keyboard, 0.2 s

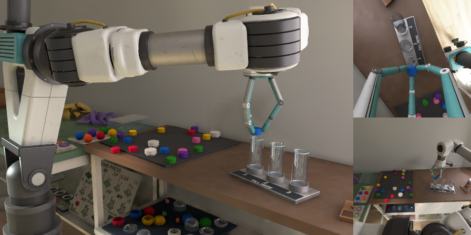R 223 246 998, 0 100 0, -98 0 20, 26, tips 0 -19 199, 17 10 199, -17 9 199. Base. Camera 388, 0 21 98, 100 0 0

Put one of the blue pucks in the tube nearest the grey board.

> d2 f7 s1 x15
